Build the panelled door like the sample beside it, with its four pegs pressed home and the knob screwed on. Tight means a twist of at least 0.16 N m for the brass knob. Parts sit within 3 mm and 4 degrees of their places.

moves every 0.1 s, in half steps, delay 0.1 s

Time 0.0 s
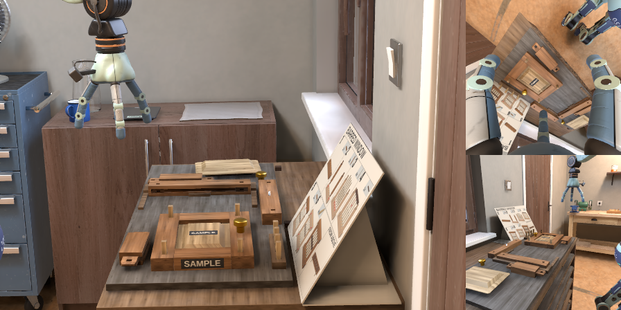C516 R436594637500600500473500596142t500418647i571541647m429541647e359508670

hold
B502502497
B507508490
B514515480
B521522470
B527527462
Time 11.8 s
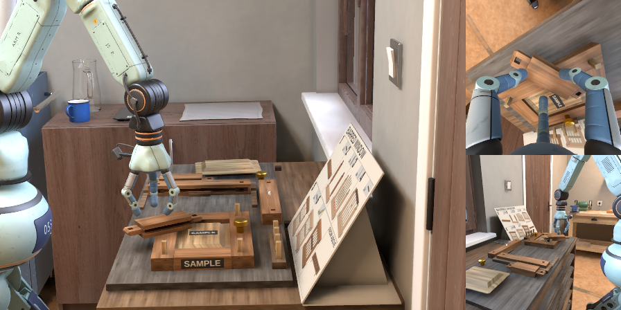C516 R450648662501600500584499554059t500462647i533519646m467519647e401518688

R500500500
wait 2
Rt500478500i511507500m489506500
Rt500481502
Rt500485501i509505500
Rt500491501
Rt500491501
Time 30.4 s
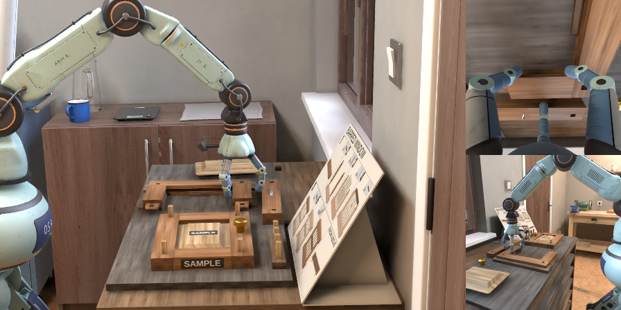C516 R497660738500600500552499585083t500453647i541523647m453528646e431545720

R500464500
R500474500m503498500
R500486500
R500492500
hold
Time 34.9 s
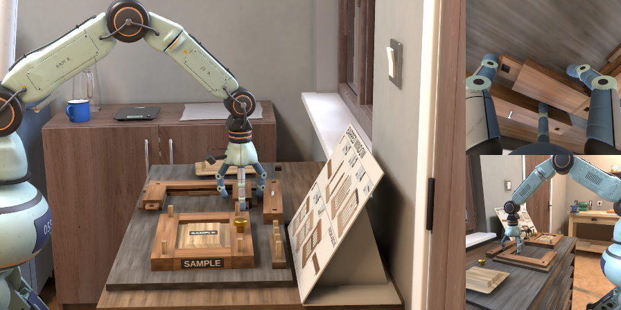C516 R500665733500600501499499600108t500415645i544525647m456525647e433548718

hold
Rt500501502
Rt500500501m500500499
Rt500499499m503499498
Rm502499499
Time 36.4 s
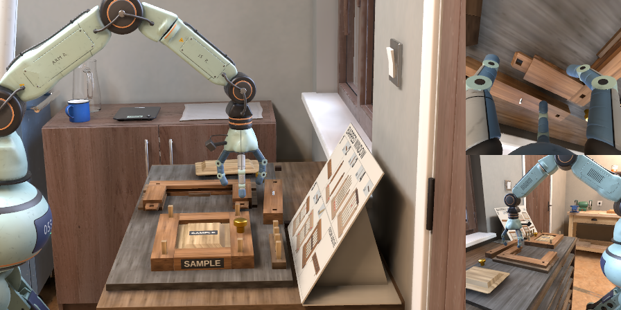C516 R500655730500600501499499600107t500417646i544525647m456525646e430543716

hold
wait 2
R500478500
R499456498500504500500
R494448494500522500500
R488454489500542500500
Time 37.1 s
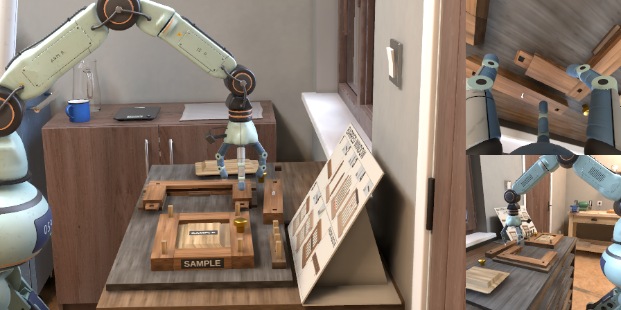C516 R500648730500600501506499600107t500416646i544525647m456525646e427539715

R484474482500564500500
R480494480500580500500
R479504478500588500500
R478504476501592502500
R477506475501590502500
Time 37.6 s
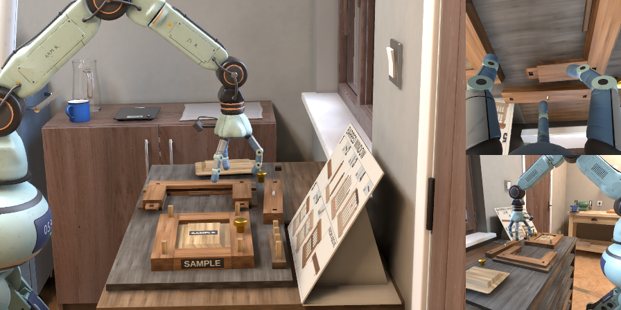C516 R494645724501600501571499570107t500416646i544525647m456525646e423534712

R478506476498590501500
R476504477498590501500
R476504477500590500500
R478504476500590500500
R478506476500592500500
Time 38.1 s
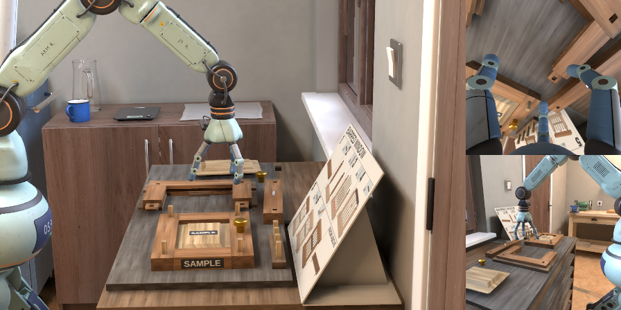C516 R489646718501600500600499502108t500416646i544525647m456525646e420531710

R478506476500590500500
R475504476501592502500
R478504476500592500500
R478506476500590500500
R476506477500588500500
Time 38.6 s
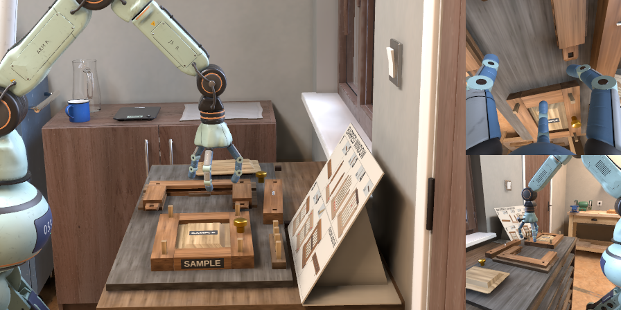C516 R482648711501600500561500421108t500416646i544525647m456525646e417528707

R478506476500590500500
R481522481500578500500
R483540485501562502500
R492552491501536502500
R498556497
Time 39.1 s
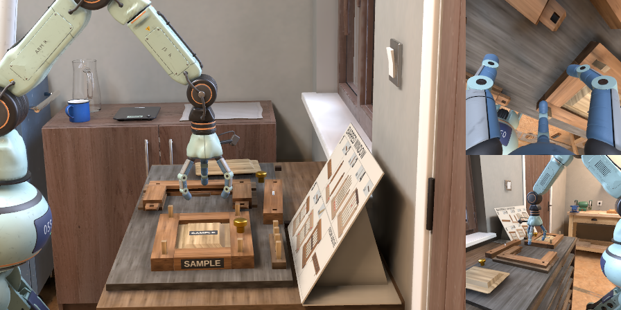C516 R478656706500600501503501400108t500416646i544525647m456525646e419529705

R499552498
R498542494
R500524481
R501508468
R499500461
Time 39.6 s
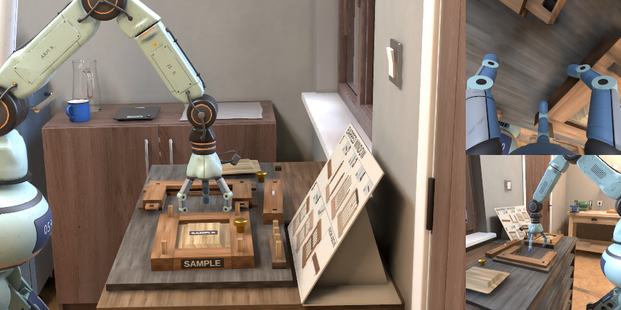C516 R478665703500600501503501400105t500416646i544522647m456522646e424534703

R499500458i500505500m501505501
R500500455i500509499m501509501
R500500455i499512499m500513501
R499502458i500514498m500515500
R498502463i500512499m500513499
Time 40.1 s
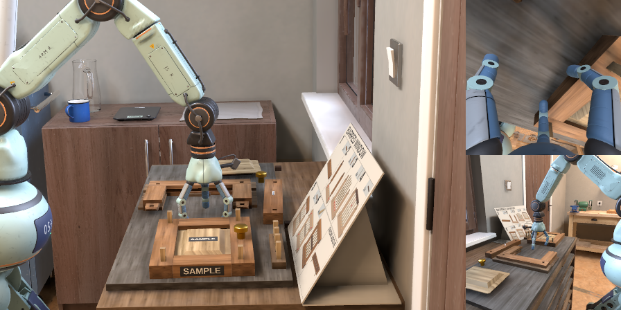C516 R478665692500600501503501400109t500416646i543529646m457529647e424534698

R500500474i501507500m499508499
R501498490
R501488502
R500480507i501489501m499489500
R500484507t500501500m499484499
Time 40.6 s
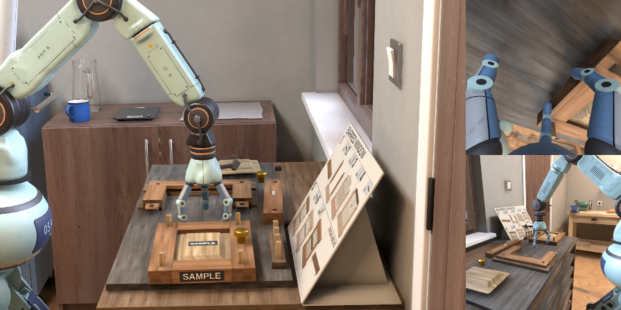C516 R478663690500600501503501400113t500416647i544532646m456533647e422533697

Ri500492500m500490500
Ri499499500m501499500
Rm501503500
R498496501
R498478501
R500456504t500499500
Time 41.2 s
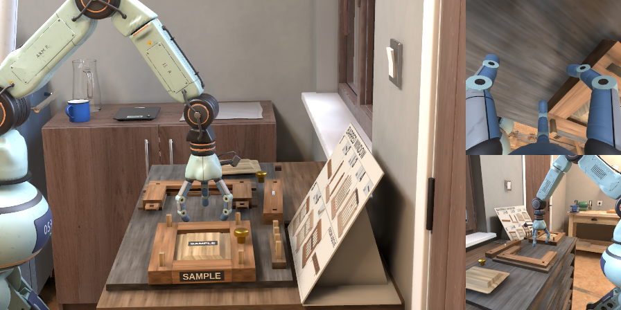C516 R478661691500600501503501400106t500417647i544525647m456525646e421532698

R501442523500492500500
R501442549498480501500
R503464583498466501500
R504488611500454500500
R504500625501450502500
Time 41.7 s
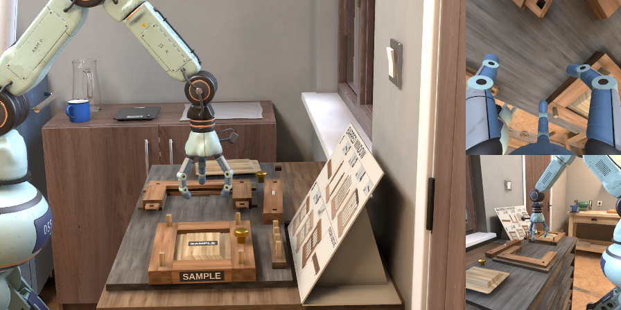C516 R478649701500600500517500401107t500416647i544525647m456525646e415526703

R503500624501450502500
R503500624501450502500
R502500627503450501500
R504500625503448501500
R504502625501448502500
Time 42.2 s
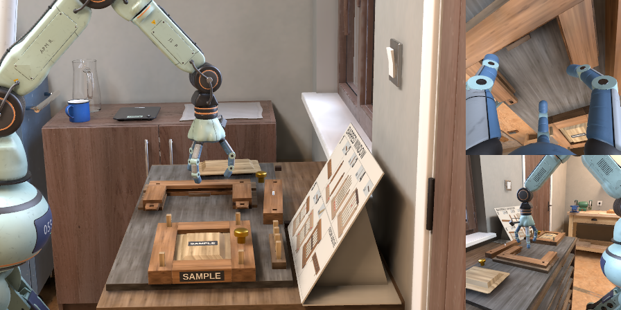C516 R478649739499600500564500424107t500416647i544525647m456525646e417529720

R502502627501450502500
R502500627503450501500
R503500628503448501500
R503500624503450501500
R503500624504450502500
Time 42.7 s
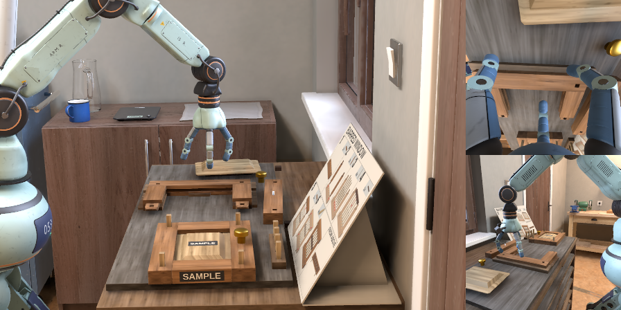C516 R478649770498600499591501458107t500416647i544525647m456525646e419536733

R503502621504450502500
R503506617503454501500
R503512602503460501500
R501522566502474499500
R501530528502488499500
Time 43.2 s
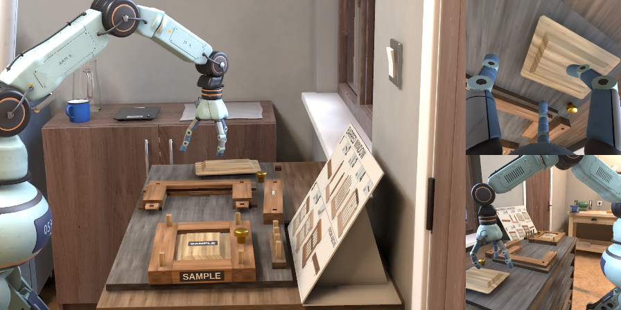C516 R478651803497600500600503504107t500416647i544525647m456525646e421552752

R502522506502496499500
R501512502
hold
R500504500
hold
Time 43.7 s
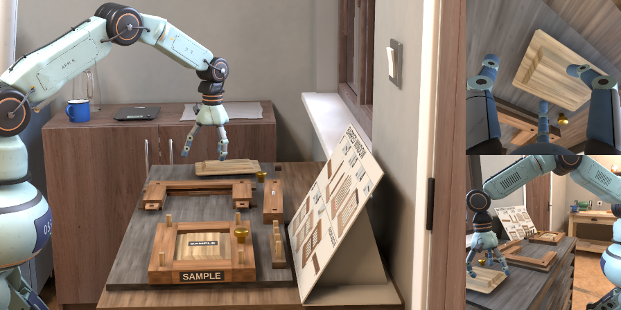C516 R478655806497600500600503507107t500416647i544525647m456525646e422554753

hold
hold
Rt500508500i514508500m486508500
Ri516510499m485509500
Rt500509500i518511497m483510498
